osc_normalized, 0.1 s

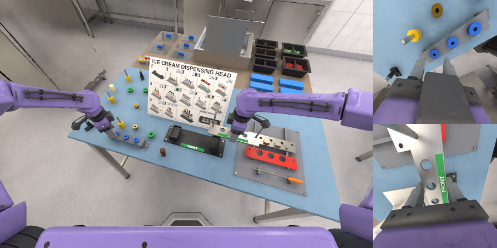R 486 -209 102, -1 0 -100, -95 30 0, 56. L 519 352 69, 3 -5 -100, -88 -47 0, 46. Base. Head 0 55. Camera 124 -1 693, 57 0 -82, 0 -100 0

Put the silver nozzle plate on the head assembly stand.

[0.023, 0.139, 0.002, 0.000, 0.000, 0.000, 0.03, 0.000, 0.000, 0.000, 0.000, 0.000, 0.000, 0.02, 0.000, 0.000, 0.000, 0.000, 0.000]
